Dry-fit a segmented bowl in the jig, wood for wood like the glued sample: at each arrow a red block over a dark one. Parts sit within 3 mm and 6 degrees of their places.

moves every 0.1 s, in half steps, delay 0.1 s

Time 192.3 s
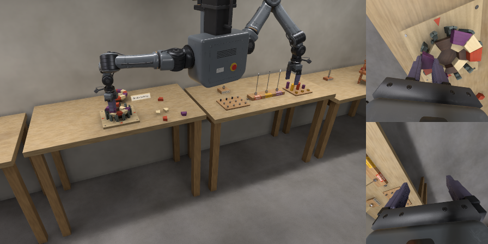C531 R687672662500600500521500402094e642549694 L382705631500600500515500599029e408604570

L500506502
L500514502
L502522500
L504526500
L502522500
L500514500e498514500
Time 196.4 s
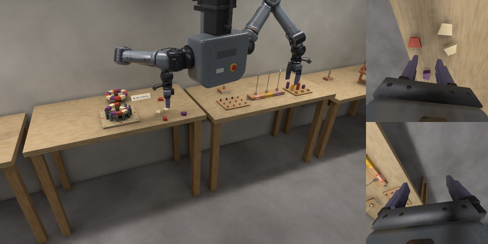C531 R687672662500600500521500402094e642549694 L480710650500600500496500600046e419613630

L593528520500494498500e578510602
L575534515500494500500
L556538510500494500500
L532536505
L512528503500498498500
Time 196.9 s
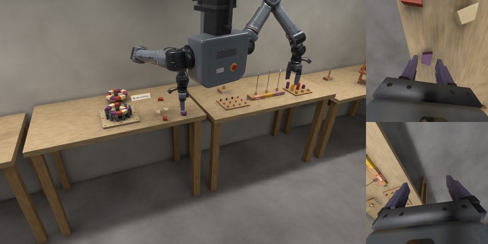C531 R687672662500600500521500402094e642549694 L501719654500600500490500600046e435620648

L502518500
L500510500500498500500
L500504500
hold
hold
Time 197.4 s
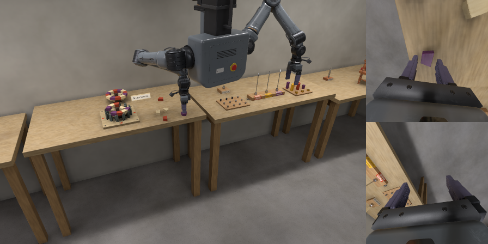C531 R687672662500600500521500402094e642549694 L501722655500600500489500599046e435622648

hold
L502512500
L502522500500502500500
L500522498
L498514500
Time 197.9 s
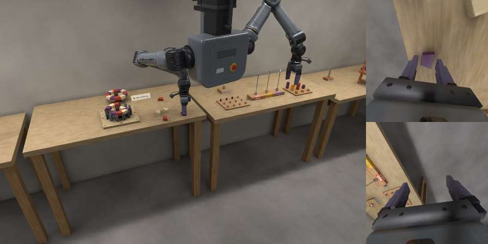C531 R687672662500600500521500402094e642549694 L502726654500600500490500599046e436625648

L500506500
L500502500
hold
L500500500500500500475
hold
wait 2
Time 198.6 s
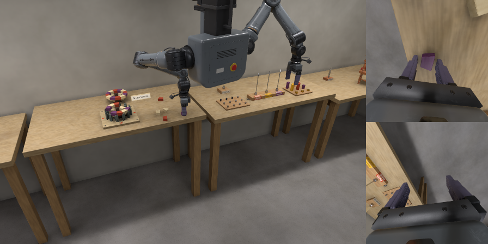C531 R687672662500600500521500402094e642549694 L502727654500600500490500599046e436626648

hold
hold
hold
hold
L500486500500500500490
L498468500
